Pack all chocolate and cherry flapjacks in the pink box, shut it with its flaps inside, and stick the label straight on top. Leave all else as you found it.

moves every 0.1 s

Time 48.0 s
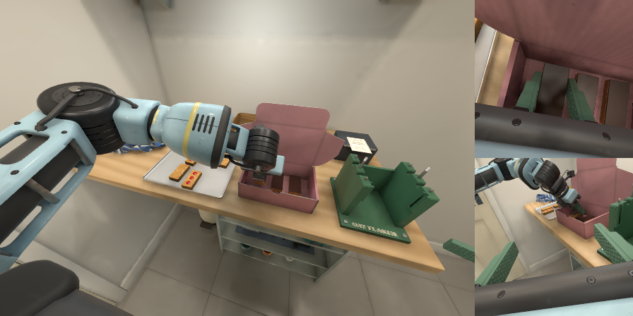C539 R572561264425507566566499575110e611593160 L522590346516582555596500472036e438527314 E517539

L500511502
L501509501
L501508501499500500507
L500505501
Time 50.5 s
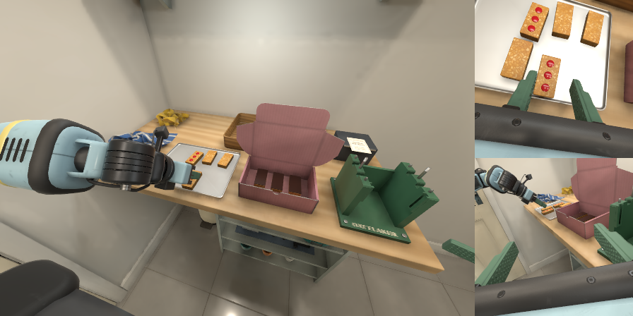C539 R572562264425507566566499575110e611593160 L464583336518575563596500473049e379530292 E517539

hold
hold
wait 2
L500507505500501500500
L500515509
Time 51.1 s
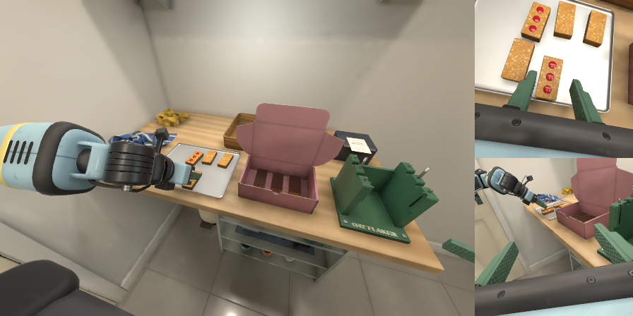C539 R572562265425507566566499575110e611593160 L464586338518575563596500472049e378531292 E517539

L500518511500501500500
L501517511
L502515511500501500500
L503512509
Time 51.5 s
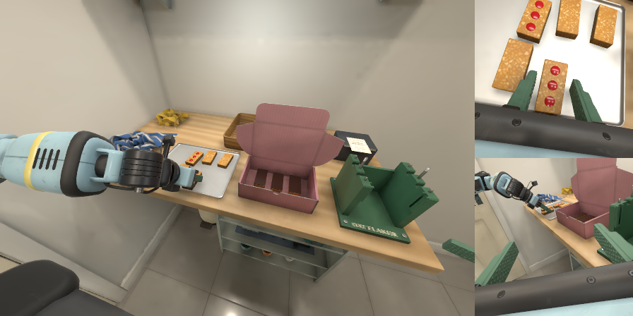C539 R572562264425507566566499575110e611593160 L464593342519575563596500471049e380534293 E517539

L502506505
hold
L500500500
L500500500500500500497
hold
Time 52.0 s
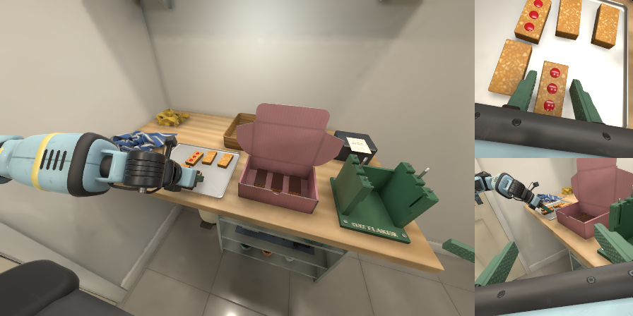C539 R572562264425507566566499575110e611593160 L465594343519575563596500471047e381535294 E517539

hold
L500500500500500500497
hold
L500500500500500500497
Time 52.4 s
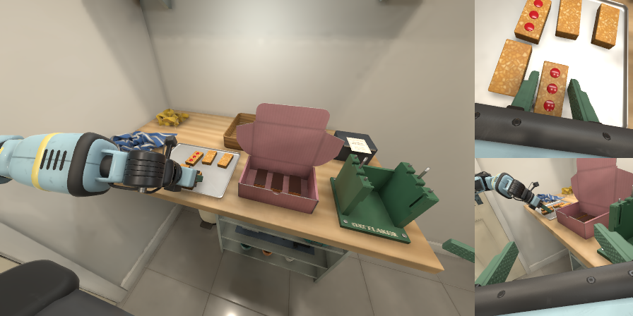C539 R572562264425507566566499575110e611593160 L465594343519575563596500471043e381534294 E517539

hold
L500500500500500500497
hold
L500500500500500500497
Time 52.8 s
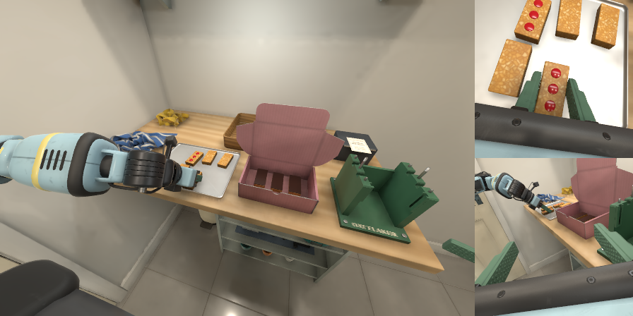C539 R572562264425507566566499575110e611593160 L465594343519575563596500471036e381534294 E517539

hold
hold
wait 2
L500489500
L502478500500500500497e500488498
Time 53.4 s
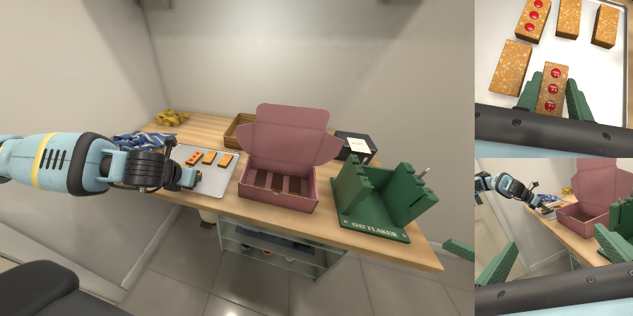C539 R572562264425507566566499575110e611593160 L465592343519576563596500471035e380534294 E517539

L510471499500500499496
L521470498500500500508
L533470497500500500500
L542473496e536478522
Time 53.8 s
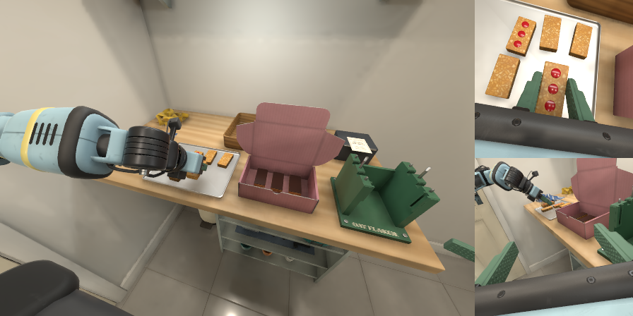C539 R572561264425507566566499575110e612593160 L473579342519575563596500471035e387527298 E517539

L548478494e543478523
L551484493e549484523
L552489492500500499500e551488520
L552492492e552489516
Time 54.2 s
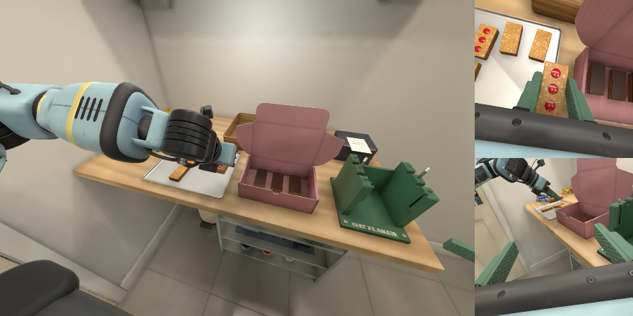C539 R572562264425507566566499575110e611593160 L494572339519575563596499471035e407519307 E517539

L552493492e553489512
L553493493
L552494493
L552496494
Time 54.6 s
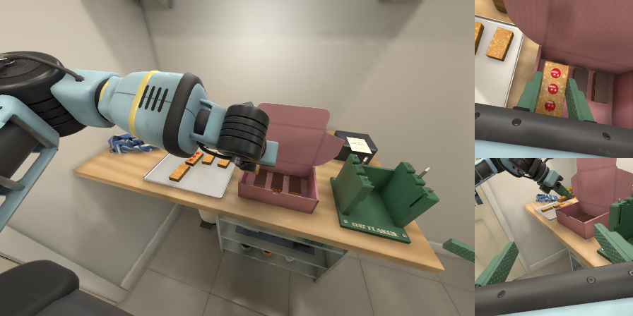C539 R572562264425507566566499575110e611593160 L516569336520575563596499471035e430516311 E517539

L552499494500500500500e555499499
L552502495e554501496
L548509495e550505494
L542515496500500500500e543511494
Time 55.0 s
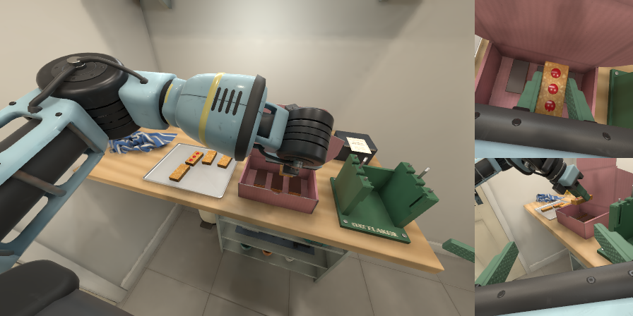C539 R572562264425507566566499575110e611593160 L538570334519575563596500471035e453517310 E517539

L531516498
L520511499
L509506499
hold
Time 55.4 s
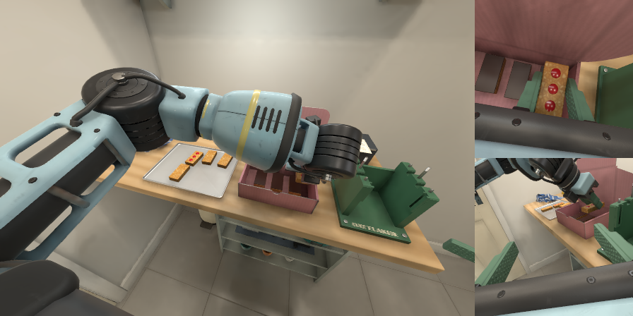C539 R572562264425507566566499575110e611593160 L548575333519575563596500472035e462521308 E517539

hold
L499509504500499500500
L500518508
L500524511
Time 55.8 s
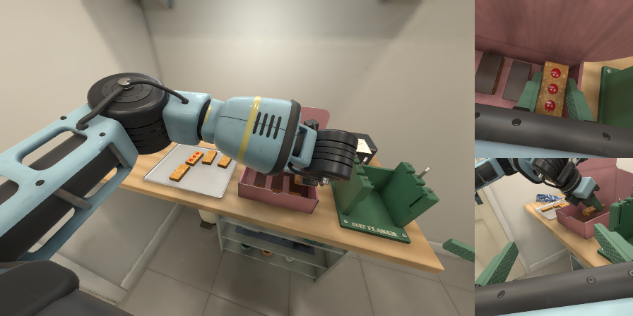C539 R572562264425507566566499575110e611593160 L548579335518575563596500472035e463523309 E517539

L500524511
L499519508
L500513504
L500510502
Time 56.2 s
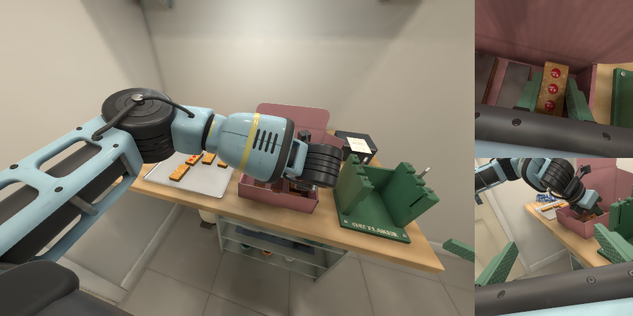C539 R572562264425507566566499575110e611593160 L548587338518575563596500472035e463528309 E517539

L501509501500500500510
L500506501500500500509
hold
hold
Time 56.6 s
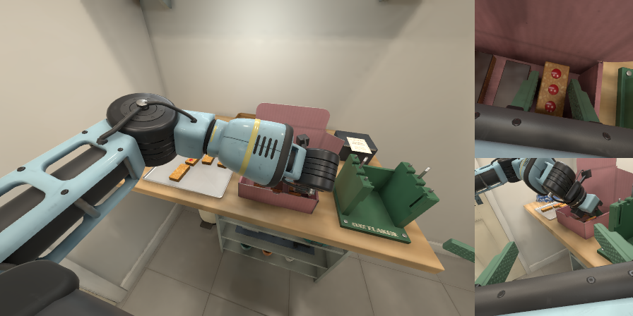C539 R572562264425507566566499575110e611593160 L548590339518575563596500472044e464530310 E517539

hold
hold
L500489497
L498478494e496483498
L492466490499501500500
